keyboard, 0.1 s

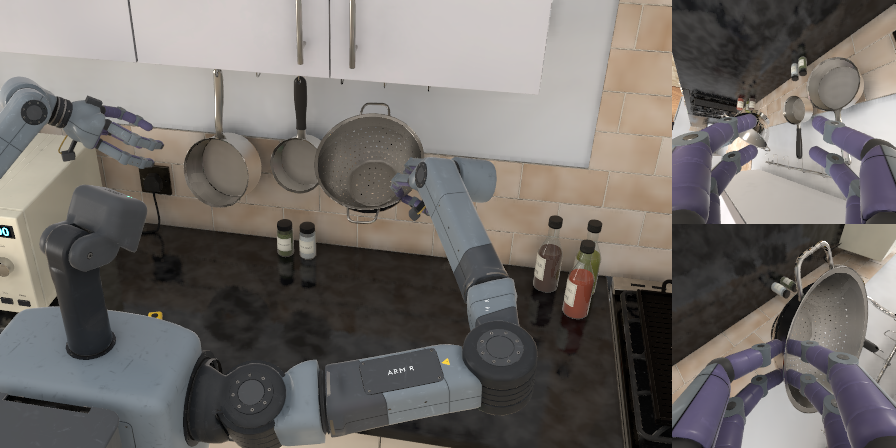R 155 913 1539, -34 52 78, -70 -69 16, 0, tips 22 -9 174, 22 8 175, -22 8 176, -22 -10 176. L -406 828 1584, 76 55 35, -41 -1 91, 69, tips 22 44 176, 22 -44 176, -22 -45 176, -22 44 176. Camera 1274, 0 55 84, 100 0 0

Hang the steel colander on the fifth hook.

R> d1 r1 w2
